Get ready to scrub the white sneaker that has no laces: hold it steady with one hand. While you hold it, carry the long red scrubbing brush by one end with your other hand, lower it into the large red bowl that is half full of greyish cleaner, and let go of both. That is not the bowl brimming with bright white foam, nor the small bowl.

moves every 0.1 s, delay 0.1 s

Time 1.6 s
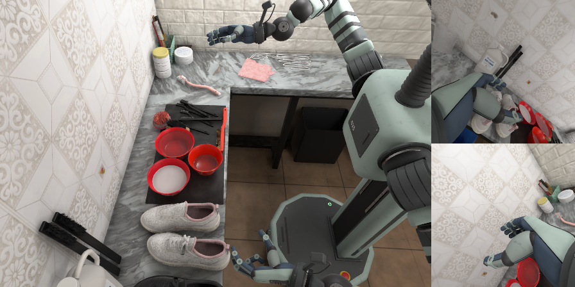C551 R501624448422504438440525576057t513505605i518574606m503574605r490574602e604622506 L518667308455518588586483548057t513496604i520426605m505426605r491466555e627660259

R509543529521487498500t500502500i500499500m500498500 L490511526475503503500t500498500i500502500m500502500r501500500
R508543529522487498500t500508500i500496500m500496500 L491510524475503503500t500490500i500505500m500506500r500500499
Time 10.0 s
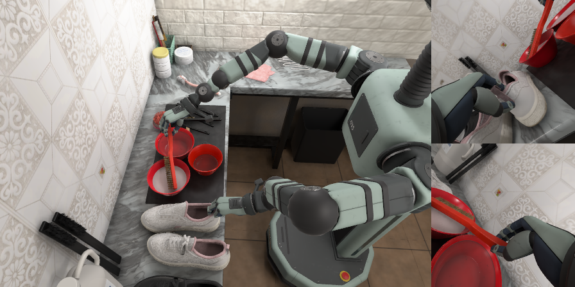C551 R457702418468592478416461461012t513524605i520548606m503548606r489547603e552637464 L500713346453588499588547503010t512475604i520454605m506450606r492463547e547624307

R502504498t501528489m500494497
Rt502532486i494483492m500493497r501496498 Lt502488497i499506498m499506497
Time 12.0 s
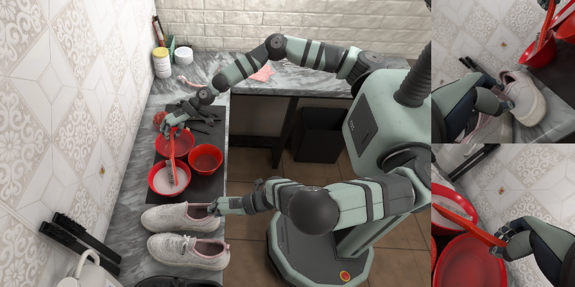C551 R457703417468592479416462461017t514520605i522550606m503550605r490549603e552638464 L500713346453588499588547503010t512474604i520454605m505450606r492463547e547624307

Ri497512500m500511500r500508499
Rt499498500i498508500r500509500 Lt502489497i498506498m499506497
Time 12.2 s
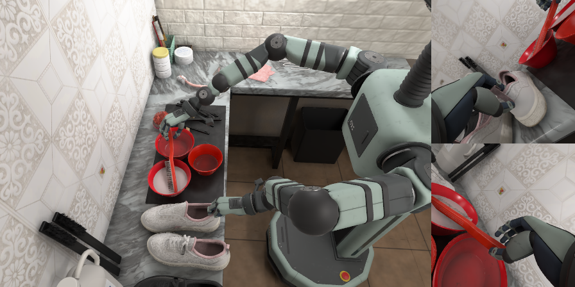C551 R457703417468592479416462461027t513516604i522557605m503555605r490555602e552638464 L500713345453588499588547503010t512475604i520454605m506450606r492463547e547624307

Rt500501500i497503500r500506500 Lt502490498i498505498m499505498
hold
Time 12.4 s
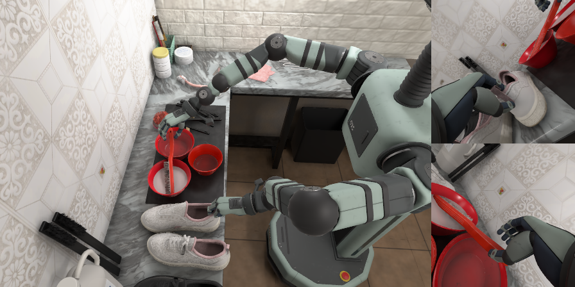C551 R457703417468592479416462461034t513515604i520562605m503561605r490559602e552638464 L500713346453588499588547503010t512475604i520454605m506450606r492463547e547624307

Ri498500500
Lt502488497i499505498
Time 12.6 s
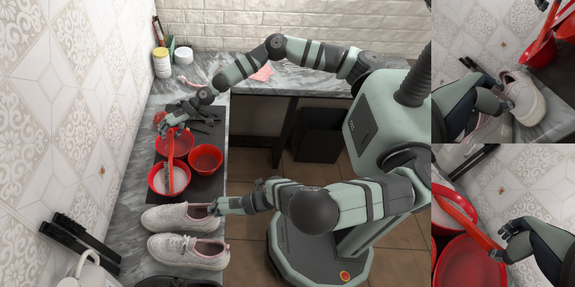C551 R457703417468592479416462461033t513516604i519562605m503561605r490562602e552638464 L500713346453588499588547503010t512475605i519454605m505450606r492463547e547624307

Lt502487496i499506498m499506497
Lt502486495i499507497m499507496
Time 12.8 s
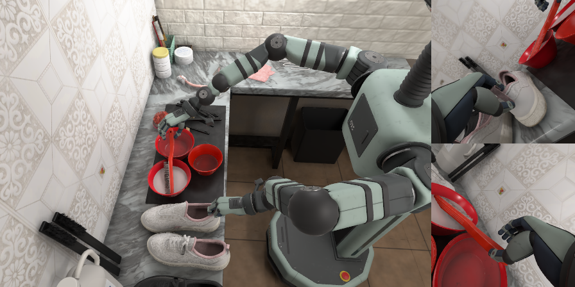C551 R457703417468592479416462461033t513516604i518562605m503561605r490562602e552638464 L500713346453588499588547503010t512474605i519454605m505450606r492463547e547624307

hold
R501497500t500496500i500504500m500505500r500505500 Lt501493498i500503499m500504498
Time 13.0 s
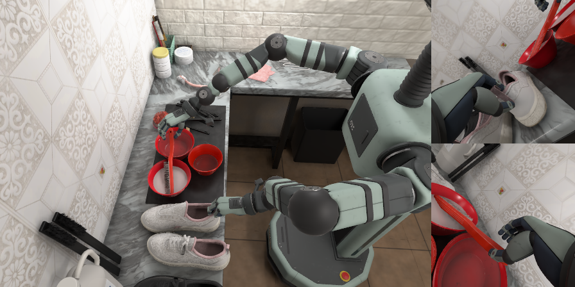C551 R457703417468592479416462461033t513516604i518562605m503561605r490562602e552638464 L500713346453588499588547503009t512474604i519454605m505450605r492463547e547624307

R502491500t500493500i500508500m500508500r500508500 Lt500500501i500499500m500500501
R504484500t500492500i500508500m500508500r500508500 Lt500501500m500499500
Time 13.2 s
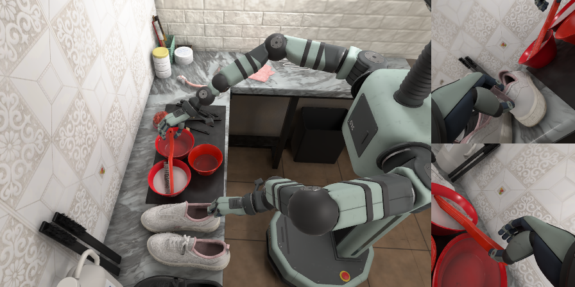C551 R457703417468592479416462461037t513515604i518564605m503564605r490565602e552636464 L500713346453588499588547503010t512475604i519454605m505450605r492463547e547624307

R506479501 Li500499500m500499500
R510475503 L501497500t500501500i500499500m500499500
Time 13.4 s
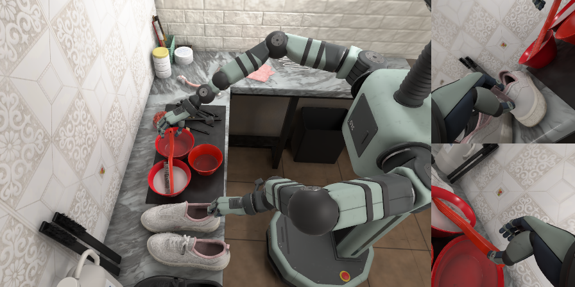C551 R458699417468592479416461461047t513510604i518569605m503569605r490570602e553633465 L500713346453588499588547503012t512476605i519453605m505449606r492463547e547624307

R515472504 L501490500i500499500m500498500
R521471505 L502481501t501505500i500494500m500494500
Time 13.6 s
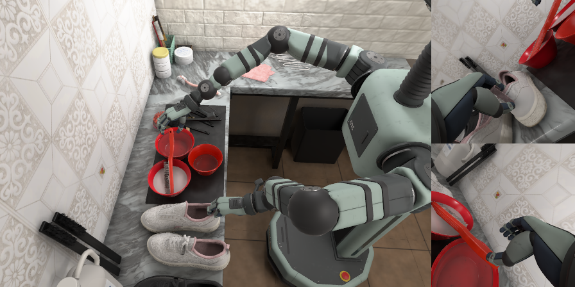C551 R460693418468592479416462461050t513508604i518570605m503570605r490571602e555628469 L500712345453588499588547503014t512476604i519452605m505448606r492463547e547624305

R526472507 L503474500t501507500i500488500m500489499r500501504
R529475508500499500500 L505468500t501510500i500486500m500489499r500503505
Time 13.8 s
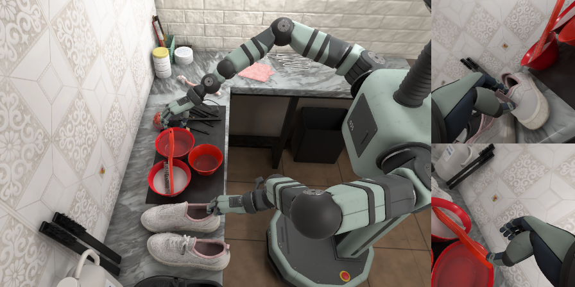C551 R464687420467592479416461461050t513508604i518570605m503570605r490571602e559623473 L500708346453588499588547503019t512479605i519449605m505445606r492463547e549623301

R528479508e519487522 L507461501t500510500i500487501m500490500r500502505
R526483508 L512461501t500511500i500488500m500491500r500501505e504486501
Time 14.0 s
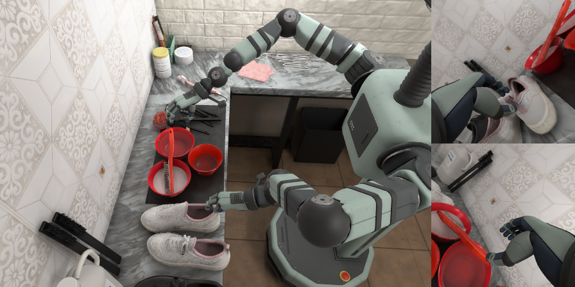C551 R471682421467592479417461461050t513508604i518570605m503570605r490571602e564619478 L501700346453588499588547503034t513485605i519439605m505437605r492465551e551622298

R524486507 L517465502i500491500m500492500e501471519
R522489507 L521473502t500504500e500464530
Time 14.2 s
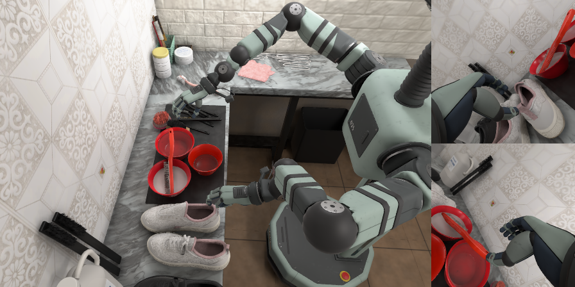C551 R476679423467592479417461461050t513508604i518570605m503570605r490571602e568618482 L503692346453588499588547503046t512491605i519432605m505432605r492466554e551616301

R520490506 L524480501499500500500r500500501e502464536
R517492505 L523486500e504466541
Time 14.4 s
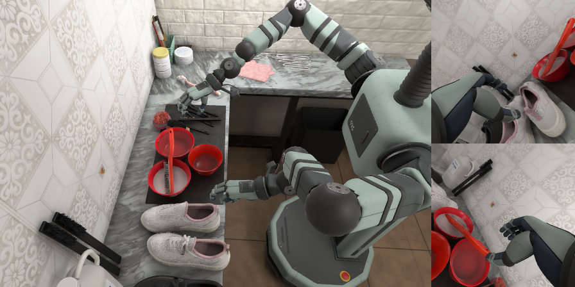C551 R480677424468592478416461461050t513508604i518570605m503570605r490571602e571616485 L508686346453588499588547503052t512493605i519429605m505429605r492466555e552608308

R513494503 L520491500e505470543
R509496502 L514495499e506479533
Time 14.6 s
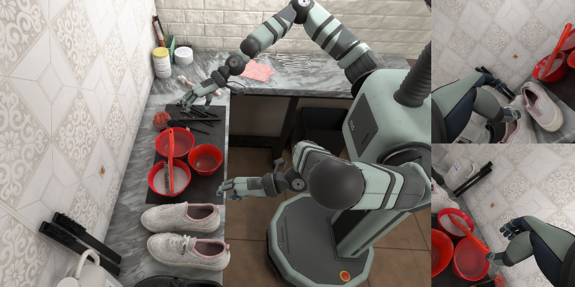C551 R484675425468592478416461461050t513508604i518570605m503570605r490571602e573615487 L512684346452588499588548502052t512493605i519429605m505428605r492466555e553602318

Le503491515
L503500499
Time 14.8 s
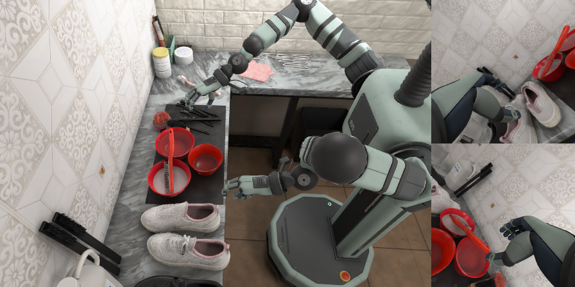C551 R485675426468592478416461461050t513508604i518570605m503570605r490571602e574615488 L515683346452588498588548502052t512493605i519429605m505428605r492466555e554599322

hold
hold
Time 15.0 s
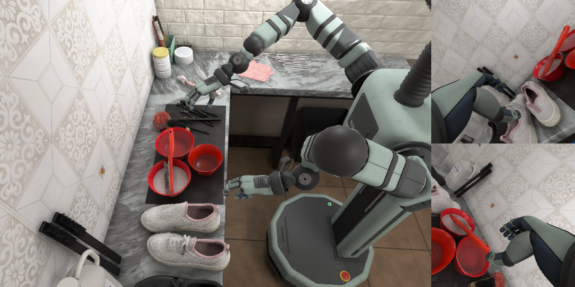C551 R485675426468592478416462461050t513508604i518570605m503570605r490571602e574615488 L515683346452588498588548502052t512493605i519429605m505428605r492466555e554599323

hold
hold
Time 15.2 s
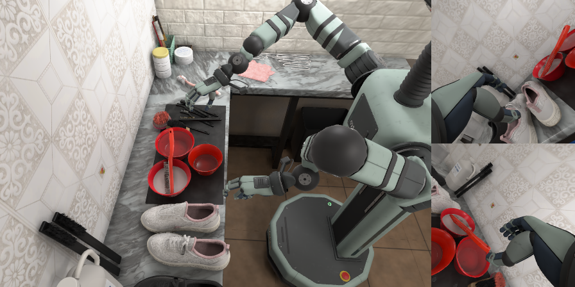C551 R485675426468592478416462461050t513508604i518570605m503570605r490571602e574615488 L515683346452588498588548503052t512493605i519429605m505428605r492466555e554599323

hold
L502500500
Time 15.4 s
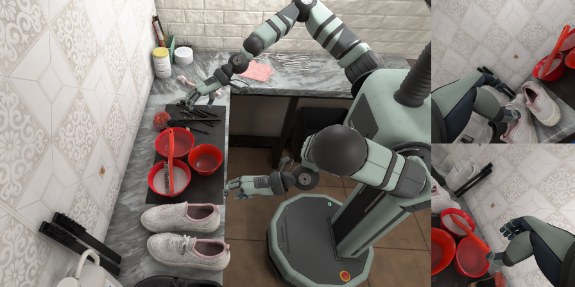C551 R485675426468592478416462461050t513508604i518570605m503570605r490571602e574615488 L515683346452588498588548502052t512493605i519429605m505428605r492466555e554599323

hold
hold
